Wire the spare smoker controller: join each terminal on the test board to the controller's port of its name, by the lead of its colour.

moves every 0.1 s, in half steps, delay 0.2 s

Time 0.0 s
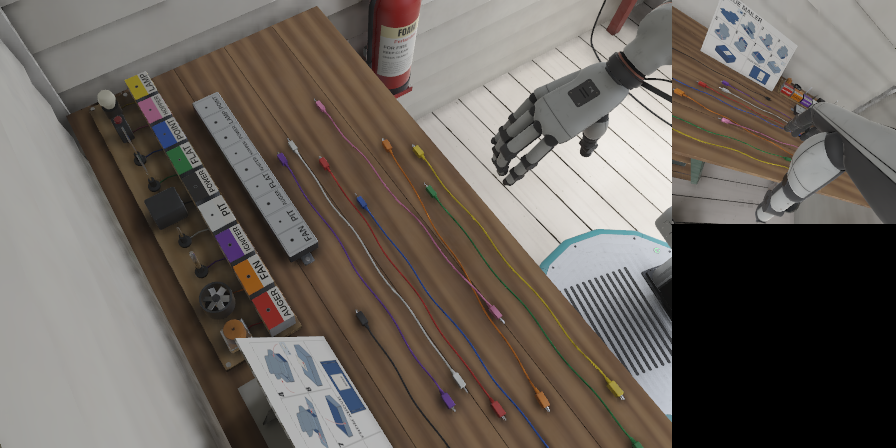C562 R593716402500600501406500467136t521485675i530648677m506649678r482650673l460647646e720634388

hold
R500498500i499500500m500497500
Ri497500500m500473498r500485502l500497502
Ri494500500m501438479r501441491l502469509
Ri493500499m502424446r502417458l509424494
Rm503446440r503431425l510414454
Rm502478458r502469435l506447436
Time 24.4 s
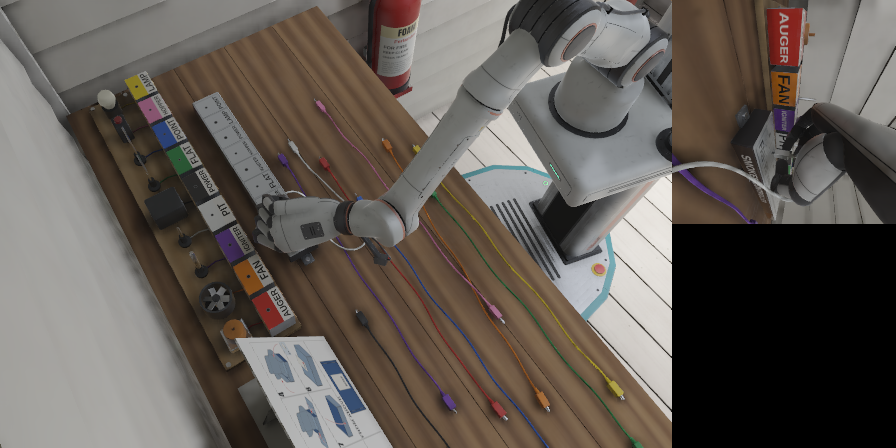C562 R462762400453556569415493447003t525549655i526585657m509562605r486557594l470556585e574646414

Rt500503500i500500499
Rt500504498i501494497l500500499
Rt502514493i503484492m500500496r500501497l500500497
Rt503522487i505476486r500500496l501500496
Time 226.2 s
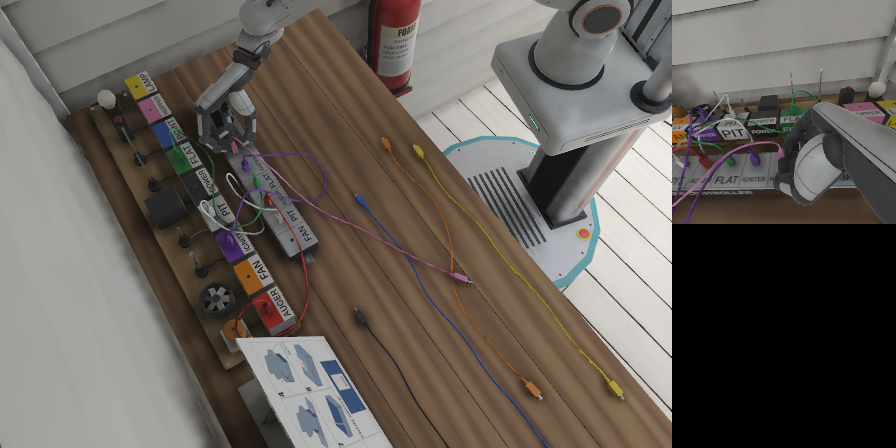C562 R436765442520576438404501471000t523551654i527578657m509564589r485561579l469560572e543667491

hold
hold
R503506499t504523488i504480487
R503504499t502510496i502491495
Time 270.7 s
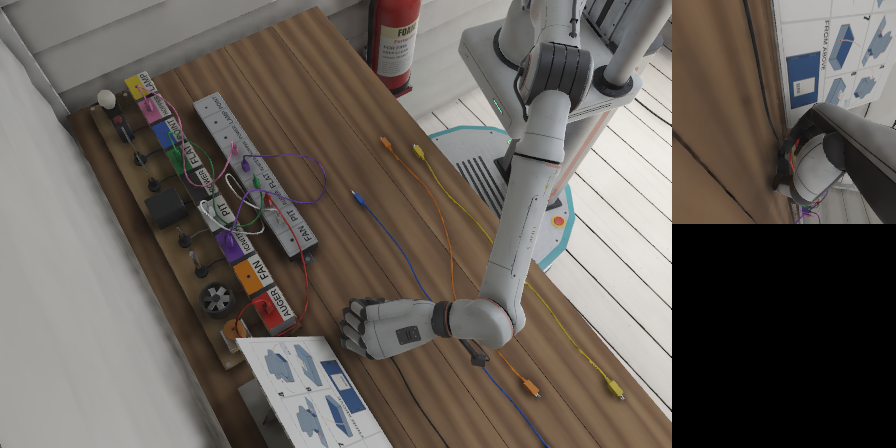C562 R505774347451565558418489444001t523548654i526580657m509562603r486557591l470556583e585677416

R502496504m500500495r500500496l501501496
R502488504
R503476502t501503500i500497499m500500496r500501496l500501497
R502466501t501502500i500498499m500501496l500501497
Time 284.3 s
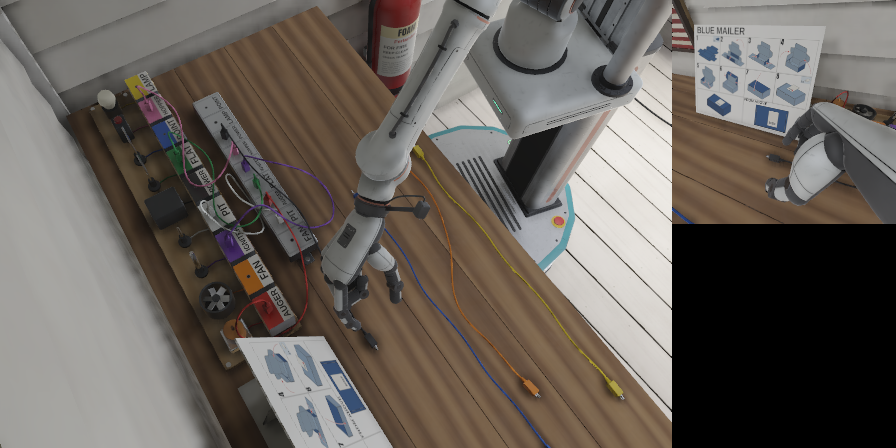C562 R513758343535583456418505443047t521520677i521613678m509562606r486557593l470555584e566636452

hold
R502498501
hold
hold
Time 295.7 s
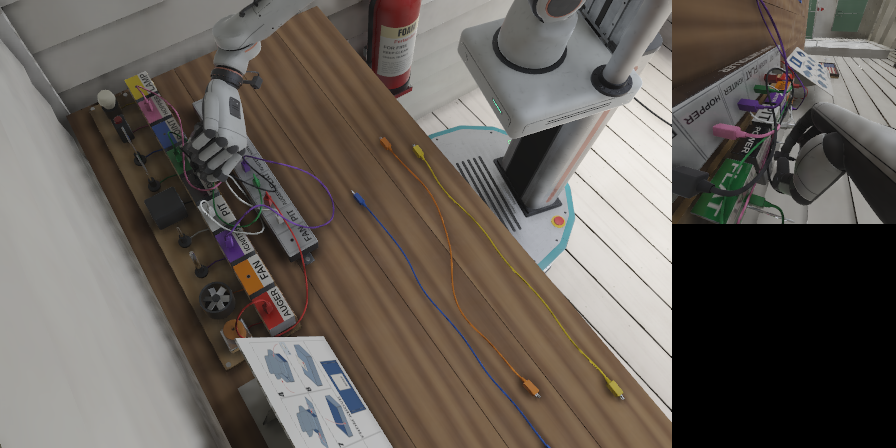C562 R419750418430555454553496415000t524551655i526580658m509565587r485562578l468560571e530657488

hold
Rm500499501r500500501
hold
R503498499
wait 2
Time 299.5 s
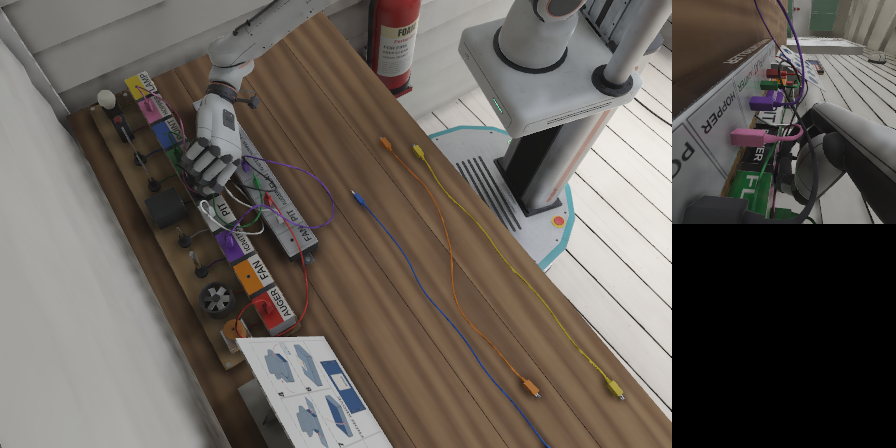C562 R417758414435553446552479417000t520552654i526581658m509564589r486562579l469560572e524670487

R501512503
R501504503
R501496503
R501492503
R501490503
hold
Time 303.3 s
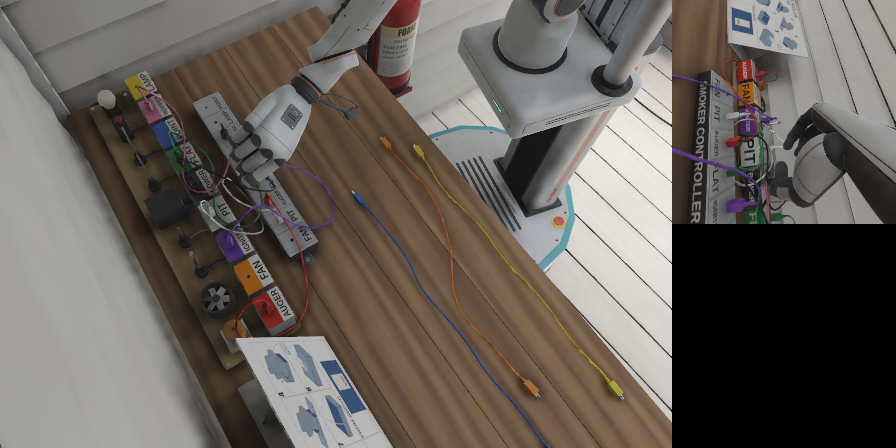C562 R449742414429570492480469407013t524542655i525591657m509562605r486557594l470555584e560627479

R548494490499532490500
R547494489499530490500
R542494488499528490500
R541496490499528490500
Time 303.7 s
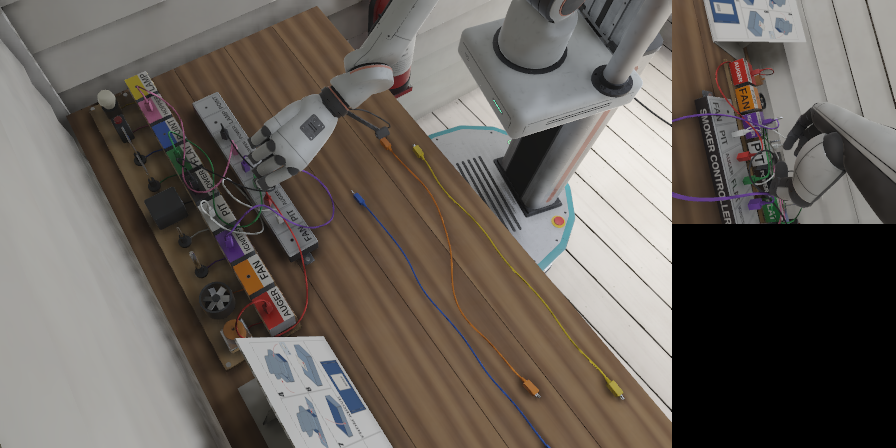C562 R462742412437577509453471416013t524542655i525591657m509562605r486557594l470555584e570622475

R540494492500528493500
R540494492500528493500
R540494489501528491500
R539494491501528491500
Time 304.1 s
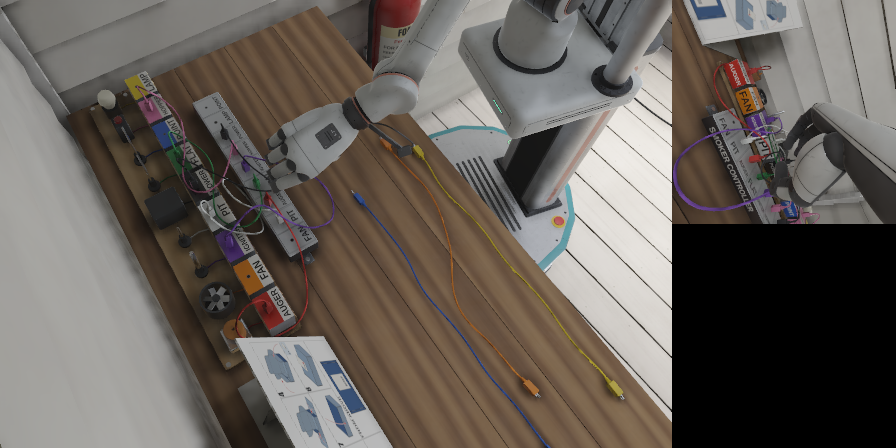C562 R472742410446581520435474429013t524542655i525591657m509562605r486557594l470555584e577620472

R541494490499530490500
R546494491499532490500
R548494490500534488500
R548494490500534488500
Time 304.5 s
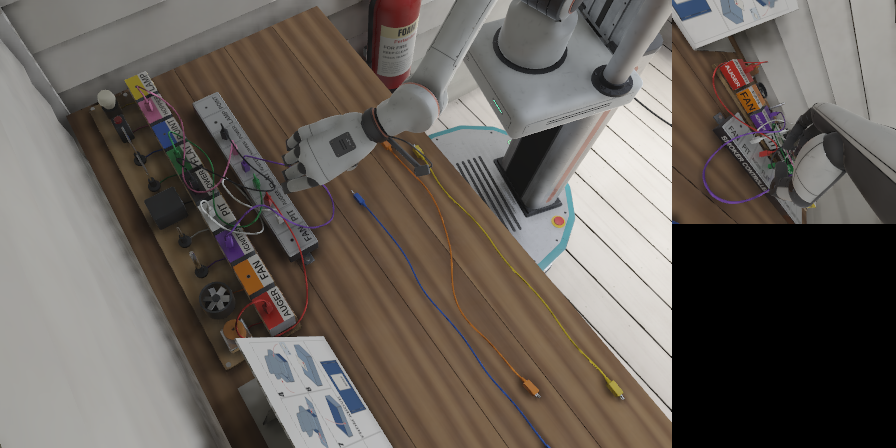C562 R481742408456585529420478444013t524542655i525591657m509562605r486557594l470555584e581620469

R548494490500534488500
R550494488501536487500
R550494488501536487500
R547494489500534488500
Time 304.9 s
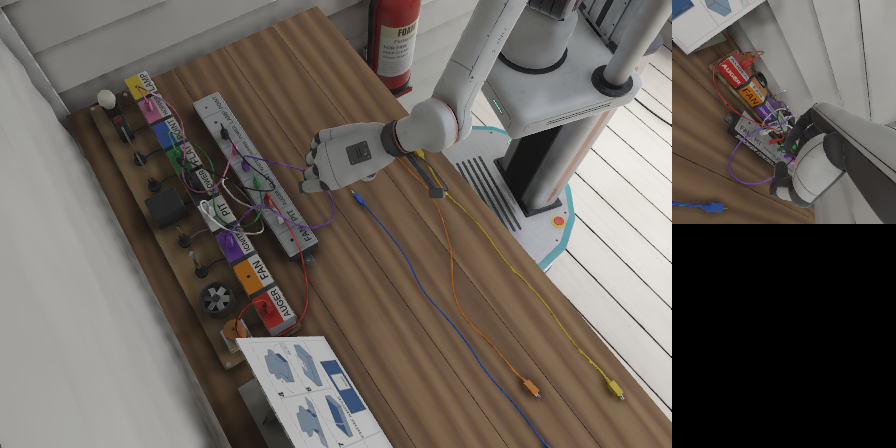C562 R495741406476589538406487470013t524542655i525591657m509562605r486557594l470555584e584621464

R543494491499526490500
R537494492500518493500
R526494495500512496500
R513496498
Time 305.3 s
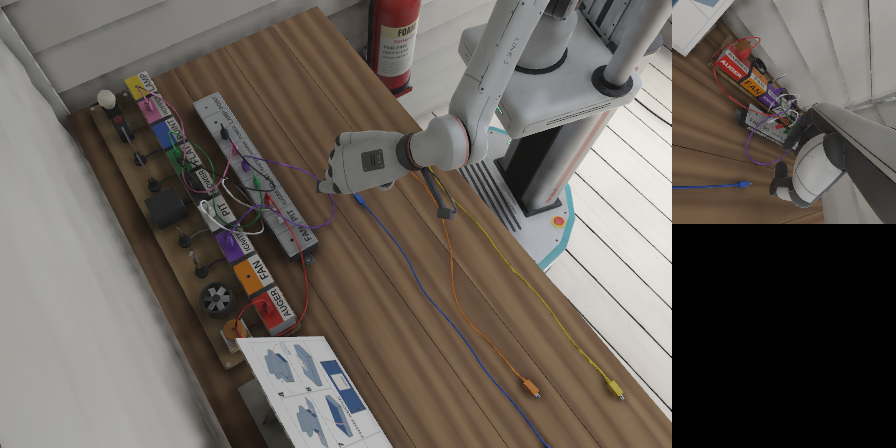C562 R505741403488591539401493487013t524542655i525591657m509562605r486557594l470555584e586622461

R503498502
R501498503
hold
hold
hold
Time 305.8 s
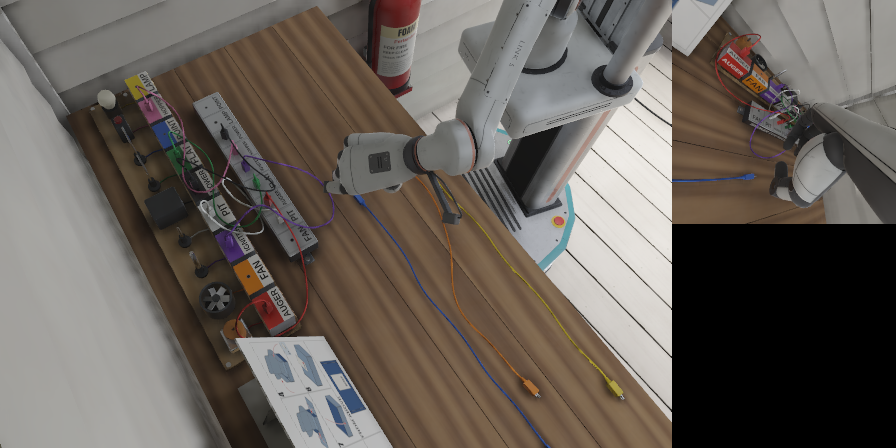C562 R506741403489591540401494488013t524542655i525591657m509562605r486557594l470555584e586622460

hold
R498498503
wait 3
B499498500
B495487500
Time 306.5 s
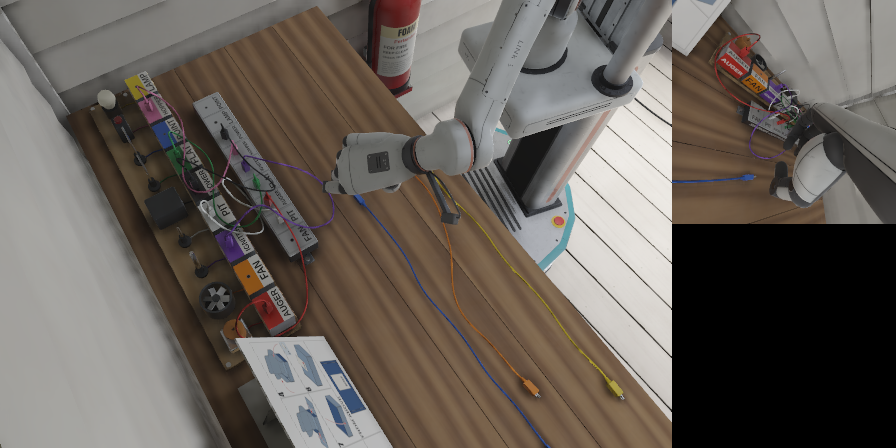C562 R505741403490591540401494488013t524542655i525591657m509562605r486557594l470555584e586622460

B489473500
R501496510500500500500 B485464500
B486466500
R502498501 B491478500
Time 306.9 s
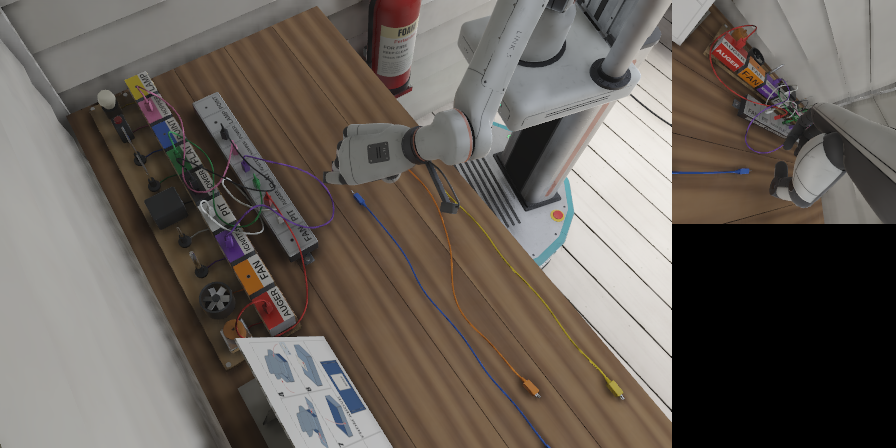C562 R506741417490591541401494488013t524542655i525591657m509562605r486557594l470555584e586622471

hold
hold
hold
hold
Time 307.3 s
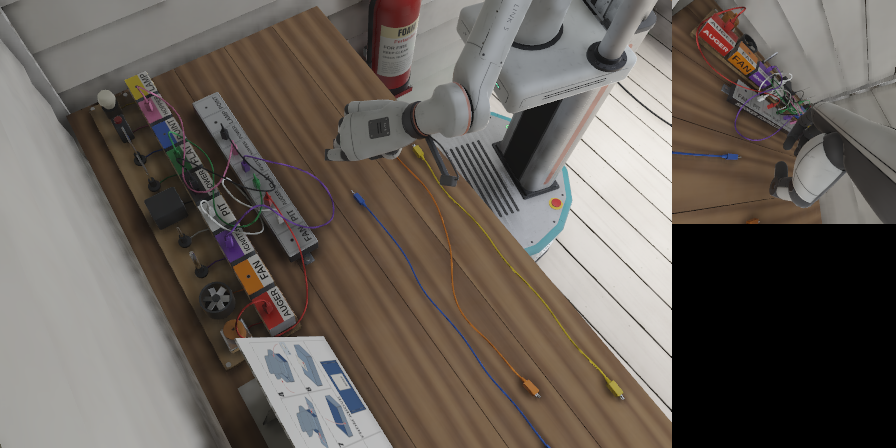C562 R506741420489591540401494488013t524542655i525591657m509562605r486557594l470555584e587622477

hold
hold
hold
R509500508t500501500i500498500
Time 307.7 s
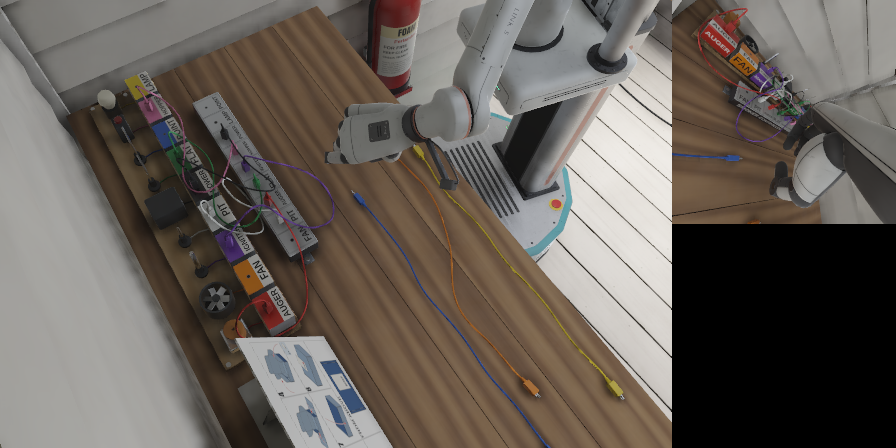C562 R506741420490591541401494488013t524542655i525591657m509562605r486557594l470555584e587622477

R519504514t500501499i500498499r500500499
R540512527502498501500t501506498i501494498m500500497r500501497l500501498
R559518538505494503500t500501499i500499499m500500501r500500499l500501500
R568522542513486506500t501504499i501496499m500500498r500500498l500500498
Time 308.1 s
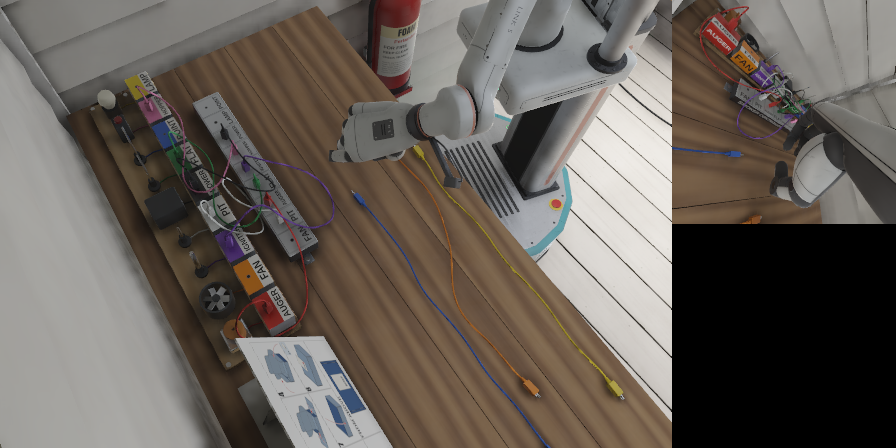C562 R513743424488590541401493487007t525546654i525587655m509562603r486557592l470556583e589621478

R568522542520480510500t500498501i500502501m500500502r500500502l500499501
R568526542522478511500
R568530542523478509500t499498501i499502501
R564534541524478510500
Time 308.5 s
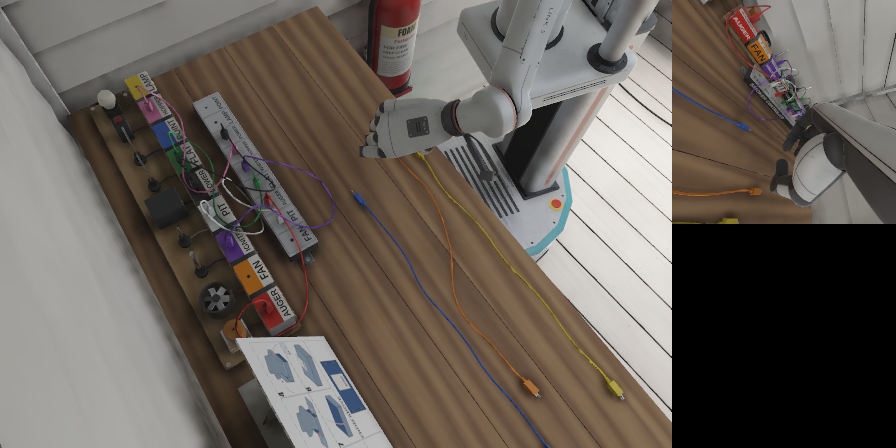C562 R527748433474582550405489470009t525545655i525589656m509561605r486557594l470555584e595619480

R560540539524478510500
R558548536523478509500
R548550529521480508500
R533544523516486505500
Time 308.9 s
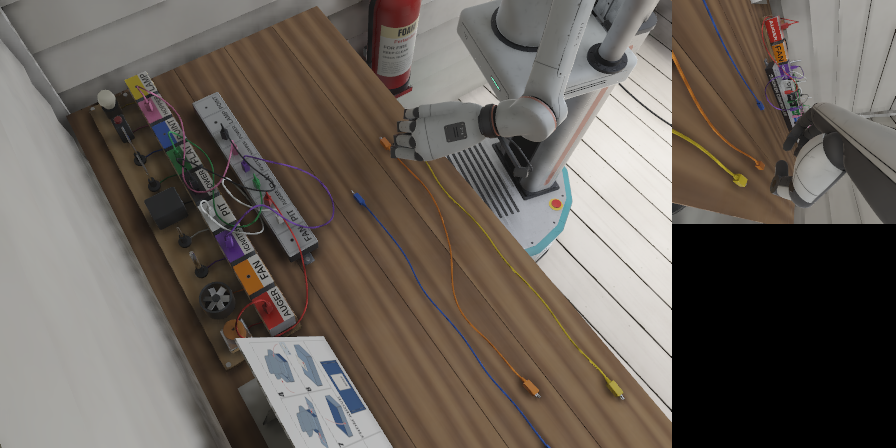C562 R538756440460572557412487454009t524545655i525589656m509561605r486557594l469555584e601621474

R521534515511492502500
R511522509
R506512506
R502504504
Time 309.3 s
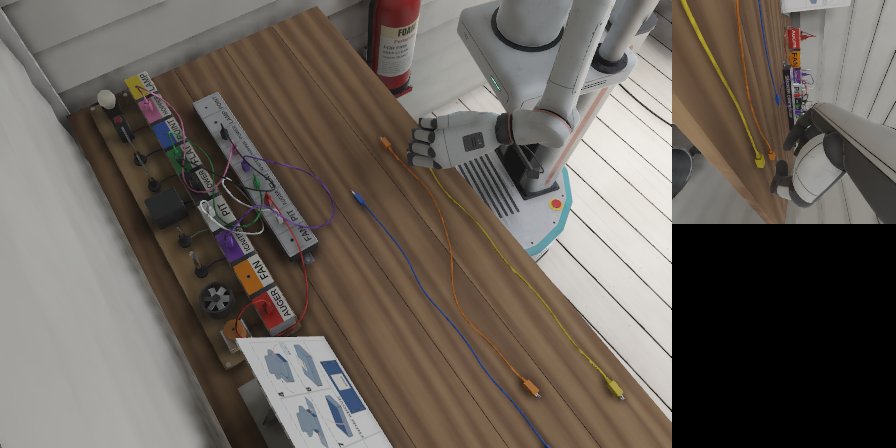C562 R543763443453565560416489446009t524545655i525589656m509561605r486557594l469555584e604626466

hold
hold
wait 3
R499500502
hold
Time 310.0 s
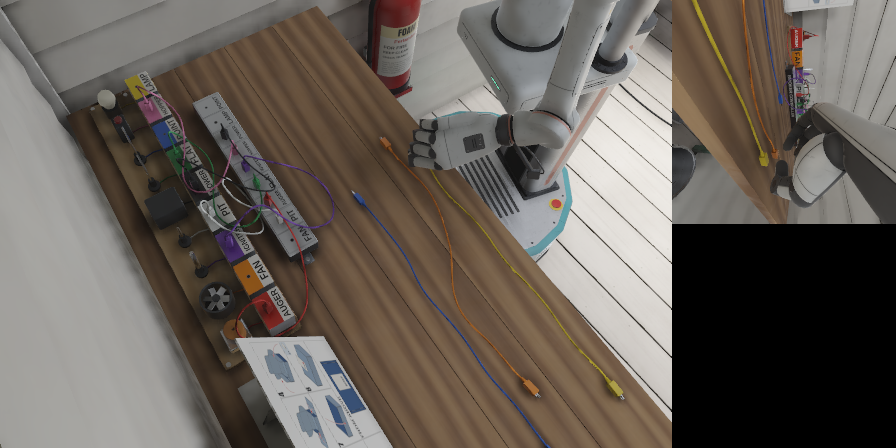C562 R544764444454565560416489447009t524545655i525589656m509561605r486557594l469555584e604626465

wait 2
R496510507
R492522514
R488532519499502502500
R488536519
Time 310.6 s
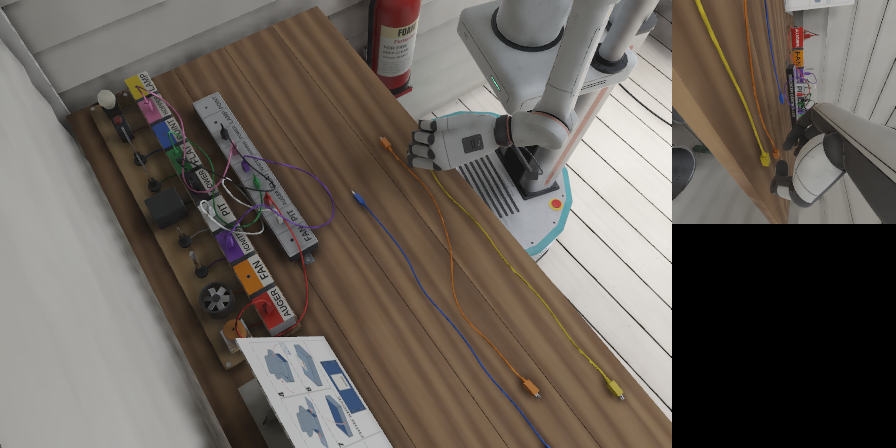C562 R543766445454565560416490447009t524545655i525589656m509561605r486557594l469555584e603628463

R492534514
R498526508500500500500
R500518504
R499510502
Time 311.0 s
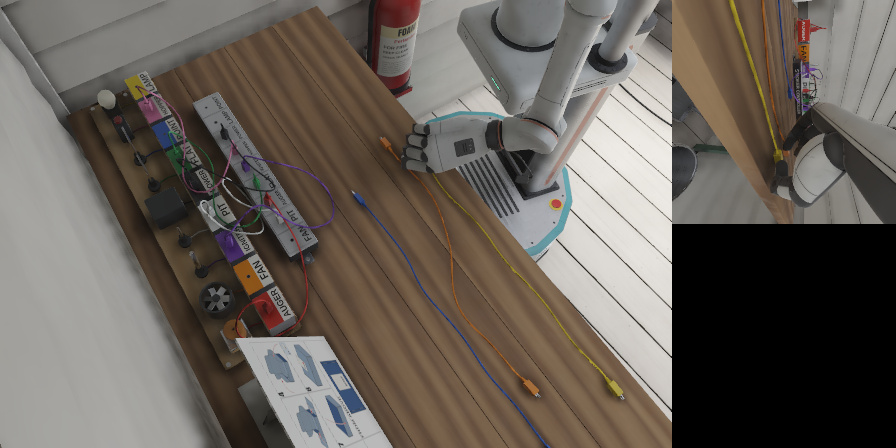C562 R541774448454565561416489448009t523545654i525589656m509561605r486557594l470555584e601633457

hold
Rt503499501
Rt504499502
R499502502t505499502
Rt504502502i500497500
Rt503504501i501495500
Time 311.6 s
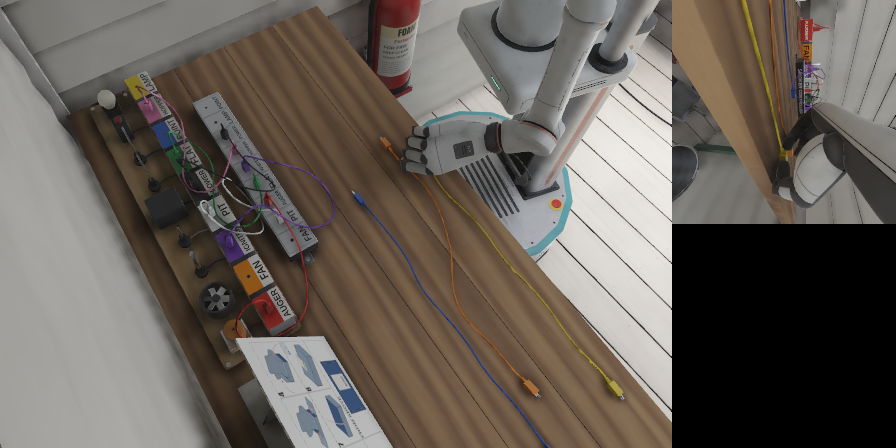C562 R541775447454565560416489448009t522545654i525589656m509561605r486557594l469555584e601633457

hold
Ri501495500
Rt503502501i500495500
Rt502502501i500495500
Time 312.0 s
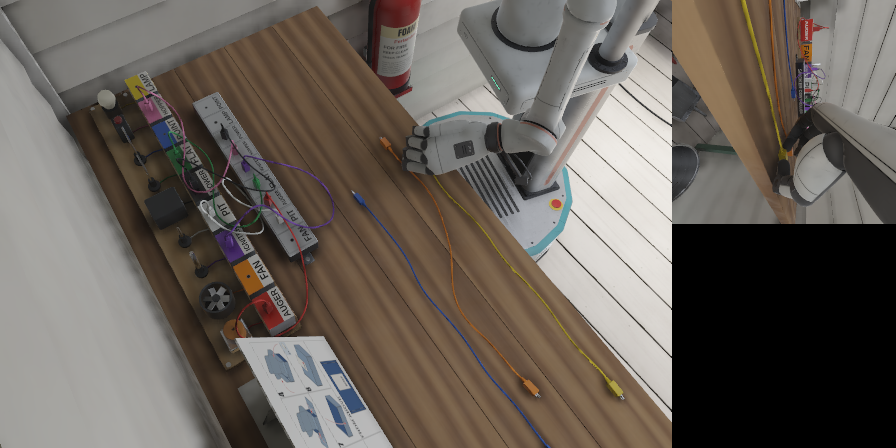C562 R541775447454565560416489447004t522548654i526584657m509561605r486557594l469555584e601633457

Rt502503501i500495500
Rt503504500i501494499
Rt503500499i501498498r500500499
Rt503502498i501496497m500500496r500500496l501501497
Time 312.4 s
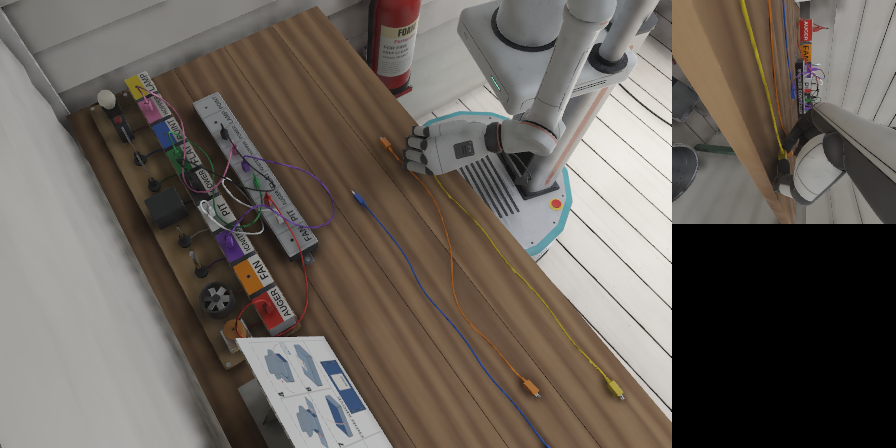C562 R541774447454565560416489447001t522549655i526581658m509561605r486557594l469555584e601633457

Rm500499495l501501496
R501496503t502503500m500500495r500500496
R501488503i500496499m500500495r500500496l501501496
R499476502i500498500m500500495r500500496
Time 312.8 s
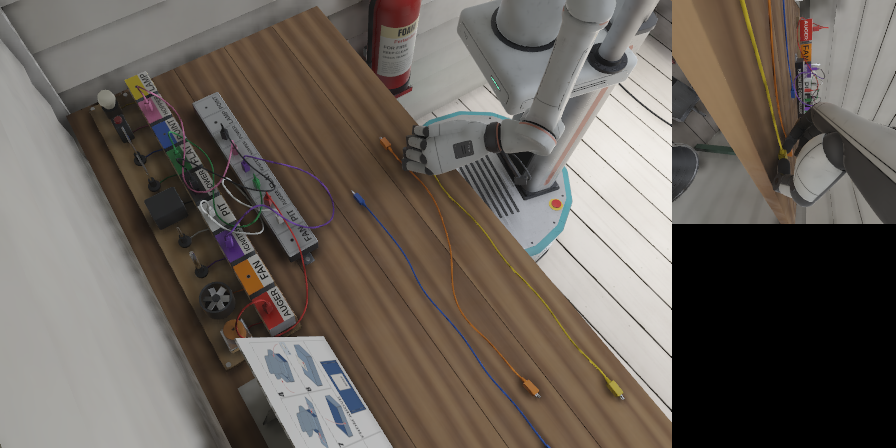C562 R541774448454565560416489448000t523549654i526580656m509561600r486557589l470556580e601633457

R499468502t501502499i500499500m500500496r500501496l500501497
R501472503m500501498
R501484503m500501500r499501499
R500492500l500500501
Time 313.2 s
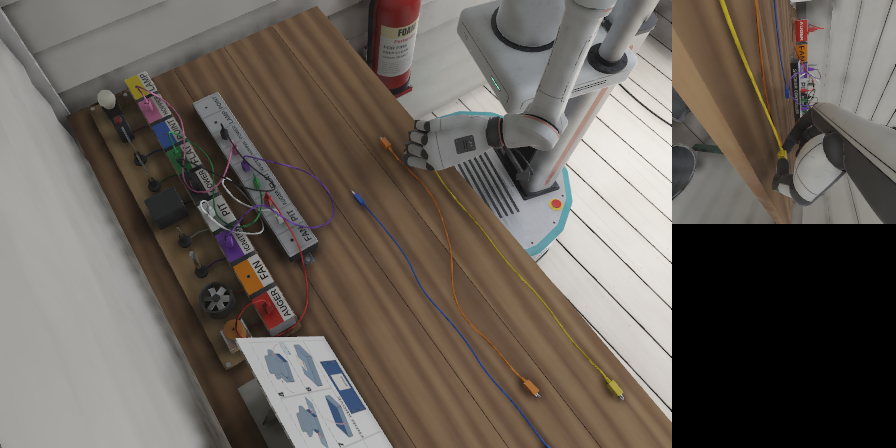C562 R541769448454565560416489448001t524549654i526581657m509562595r486558585l470557577e601629462

hold
hold
hold
R491492495497500501500t500504498i501495498m500500501r500500501
R482484487493500500500t501508497i502491496m500501500r500501499l501500499
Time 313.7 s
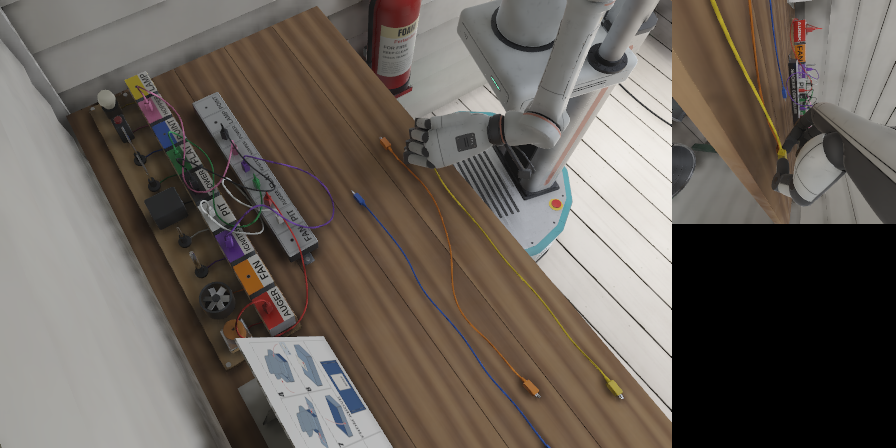C562 R541768448454565560416489448001t524549654i526581657m509562596r486558586l469557578e602628463

R469468474484502499500t501511495i502489494m500501497r500501497l501501498
R457454467474502500500m500500496r500501496l501501497
R451442470466500498500t502513495i502489495m500500496r500501496l500501497
R449438480463498499500t502514494i503488494m500501497l500501497
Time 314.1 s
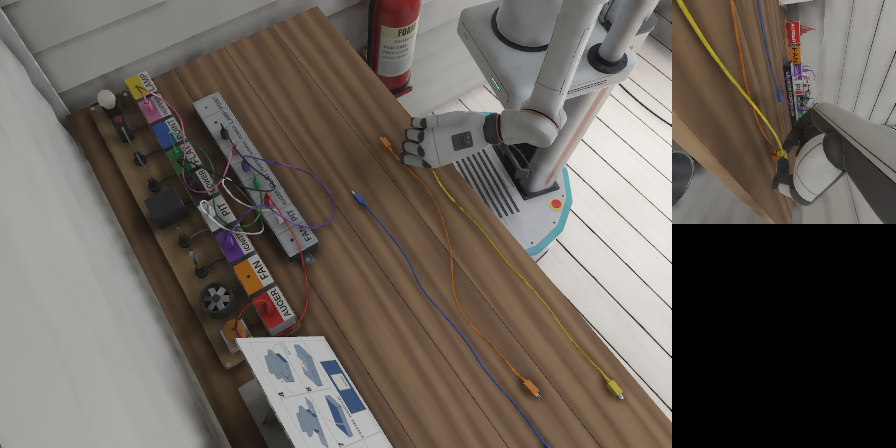C562 R534762441454572553415483450000t523550654i526579656m509563593r486559583l469558576e599624469

R442438499462498500500t502516493i503485493m500501497r500502498
R434448516462496500500t503518491i503483490m500501498r500502498
R419462528462496500500t503521489i502481488
R412478533465496500500t504523488i503478486
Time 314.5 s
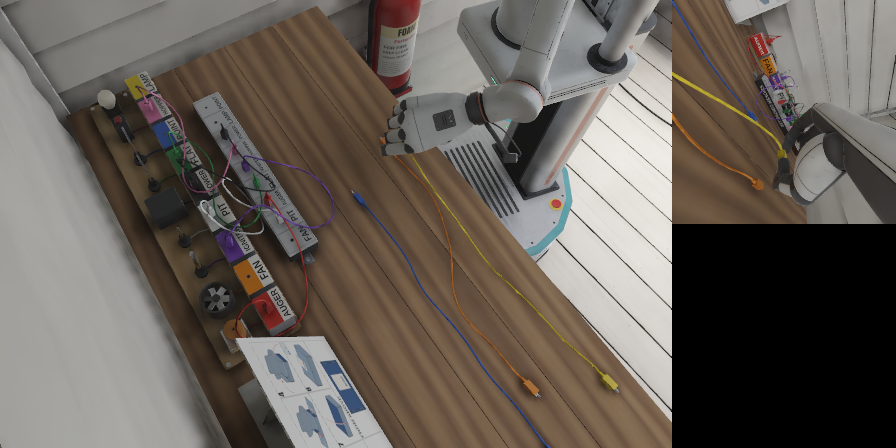C562 R523751439455583533415472455000t523550654i528579657m509564590r486560580l469559573e597615489

R413490531468494499500t504525486i503476484
R416496530468494499500
R421500529472496497500
R421502529474496496500
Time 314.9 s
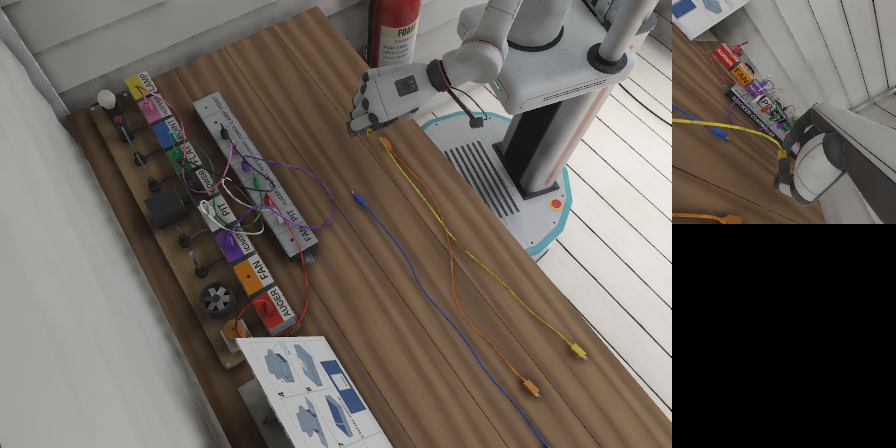C562 R504747443456589510416463460000t522550654i527579657m509564589r486561580l469559572e592614498

R421500529475494494500
R422500527476494493500
R420500526477494491500
R420502526478494489500
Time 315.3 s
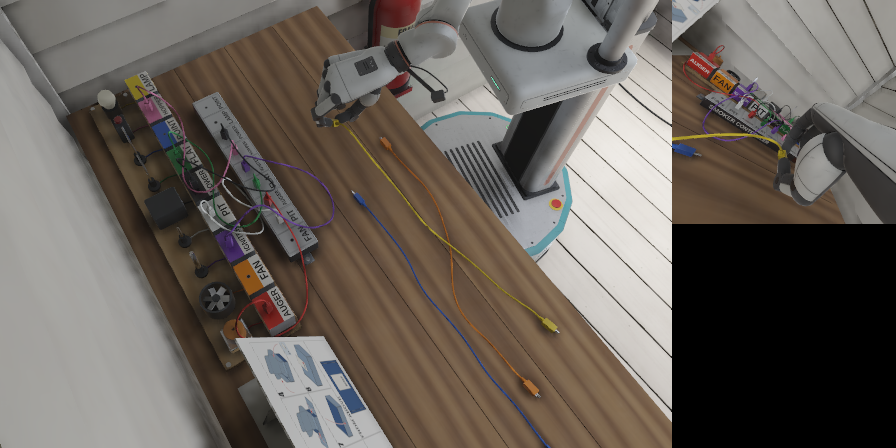C562 R487747448460591491416460464000t522550654i527579657m509564589r486561580l469559572e584615501

R422502527480496487500
R425500527478496486500
R423500526479496485500
R425500527482496484500
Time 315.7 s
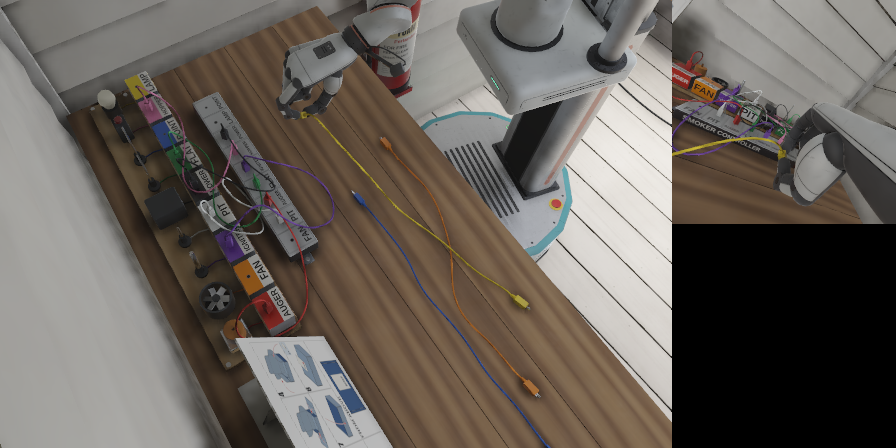C562 R470747453469592476414462466000t522550654i527579657m509564589r486561580l469559572e572619505

R429500524483496482500
R430500523483496482500
R433500522483498482500
R433500522482498480500
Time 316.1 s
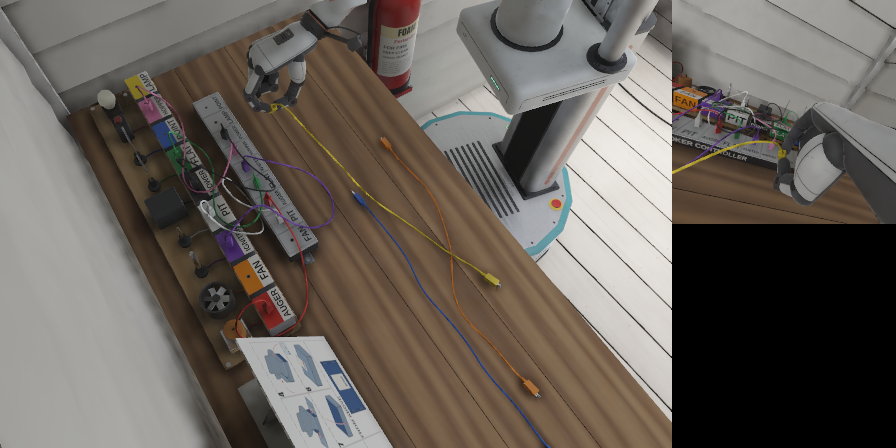C562 R454748458483591462410470467000t522550654i527579657m509564589r486561580l469559572e559625509

R432500524482498480500
R426500525483500478500
R424504524481500477500
R424510524481502474500
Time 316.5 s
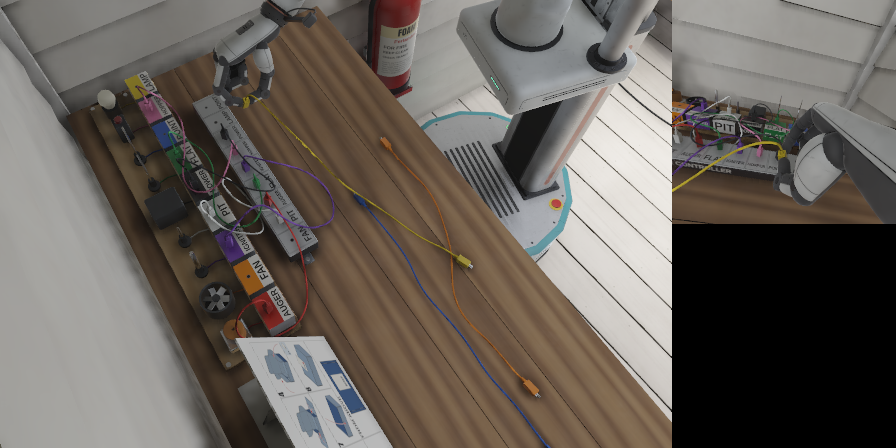C562 R437748463501586449407482469000t522550654i527579657m509564589r486561580l469559572e546636513

R433524522482502475500
R448536515484502481500
R471542508488502488500
R488540504493502496500
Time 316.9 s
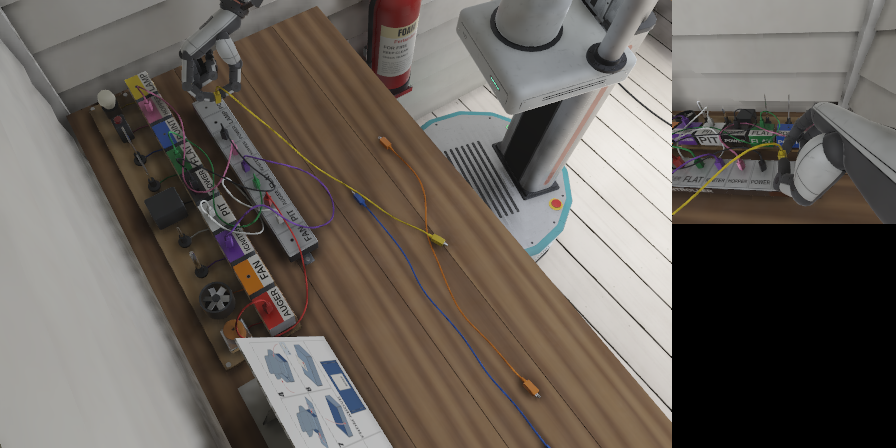C562 R424752467515579440405495469000t522550654i527579657m509564589r486561580l469559572e531654518

R498528499
R501516498
R501504498t506525487i504477485
Rt505521489i503481488m500501498r499501498l500501499
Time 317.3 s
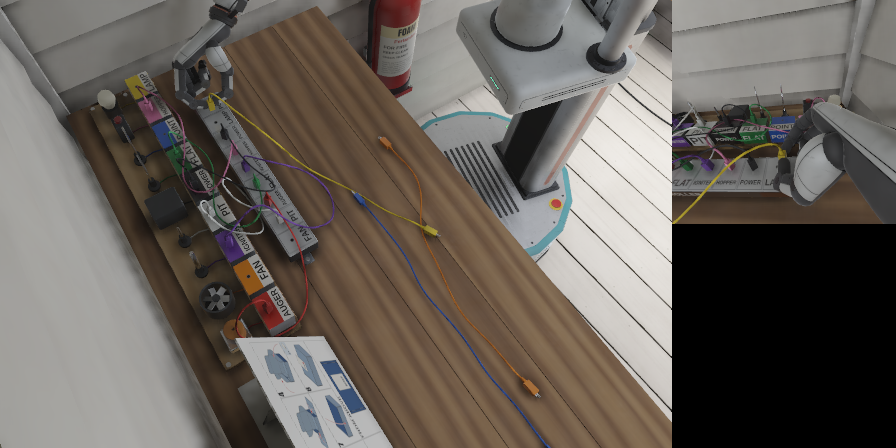C562 R421760467518575437405498470000t522550654i527579657m509564589r486561580l469559572e528661519

R503500499500502500500t505516492i503485491m500501497r499501497l500501498
Rt504512495i501489494
Ri500489494m499500500r500500499
Rm500499501r500500501l501499501
